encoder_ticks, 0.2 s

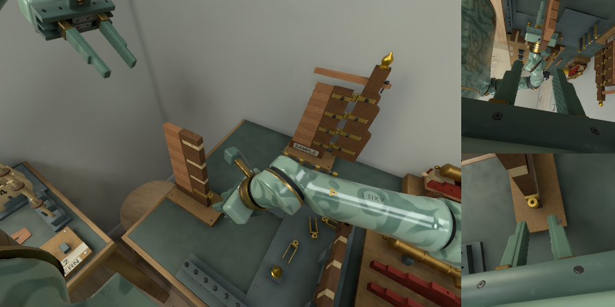R joints 87 5 -93 103 -132 62 -1, 390 178 65, 4 61 -79, 100 -6 0, 26. L joints 95 82 -47 97 -93 137 71, 386 371 357, -5 -70 -71, 100 -7 0, 40. Torso joints 238. Base. Camera 181 39 485, 62 34 -71, 48 -88 0
3034,2101,991,3217,545,2754,2034,26,3127,2985,1511,3147,995,3611,2853,40,238,0,0,2048

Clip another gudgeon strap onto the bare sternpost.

3053,2146,990,3237,640,2744,1913,26,3127,2985,1512,3147,995,3611,2854,40,238,0,0,2048
